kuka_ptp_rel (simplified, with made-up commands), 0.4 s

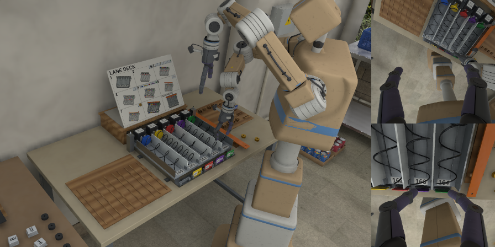R joints 75 5 -109 91 -70 -17 -64, 314 -92 127, 2 0 -100, -50 -87 -1, 63, tips 0 -40 146, 0 39 147. L joints 136 3 -116 81 -76 48 -106, 394 114 495, 0 0 -100, 0 -100 0, 126, tips 0 75 146, 0 -74 147. Torso joints 720. Base. Camera 165 1331 1105, 20 -81 -55, -95 -29 9

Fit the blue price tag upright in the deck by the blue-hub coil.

R: PTP_REL {A1 2.40, A2 19.88, A3 -2.40, A4 7.64, A5 4.84, A6 0.01, A7 -13.28}
R: GRIP(63.4)
L: PTP_REL {A1 0.03, A2 0.12, A3 0.09, A4 0.17, A5 -0.01, A6 -0.07, A7 0.08}
